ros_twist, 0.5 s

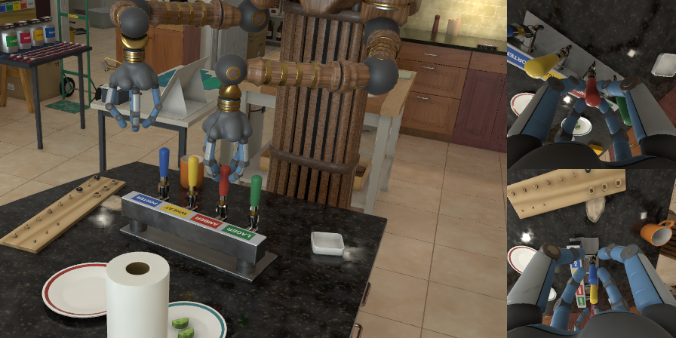R 778 -277 300, 0 0 -100, -63 77 0, 41, tips 0 -31 179, 30 0 179, 0 30 179, -30 0 179. L 797 30 229, 0 0 -100, -97 26 0, 35, tips 0 27 179, 27 0 179, 0 -28 179, -28 0 179. Base. Camera 2074 653 860, -85 -36 -40, -42 90 8

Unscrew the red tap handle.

right_twist: {linear: {x: 0.000, y: 0.000, z: 0.000}, angular: {x: 0.00, y: 0.00, z: 0.00}}
right_gripper: {position: 0.042}
right_thumb: {thumb_x: 0.000, thumb_y: 0.000, thumb_z: 0.000}
right_index: {index_x: 0.000, index_y: 0.000, index_z: 0.000}
right_middle: {middle_x: 0.000, middle_y: 0.000, middle_z: 0.000}
right_ring: {ring_x: 0.000, ring_y: 0.000, ring_z: 0.000}
left_twist: {linear: {x: 0.001, y: 0.001, z: 0.000}, angular: {x: 0.00, y: 0.01, z: -1.77}}
left_gripper: {position: 0.035}
left_thumb: {thumb_x: 0.000, thumb_y: 0.000, thumb_z: 0.000}
left_index: {index_x: 0.000, index_y: 0.000, index_z: 0.000}
left_middle: {middle_x: 0.000, middle_y: 0.000, middle_z: 0.000}
left_ring: {ring_x: 0.000, ring_y: 0.000, ring_z: 0.000}
cmd_vel: {linear: {x: 0.000, y: 0.000}, angular: {z: 0.000}}
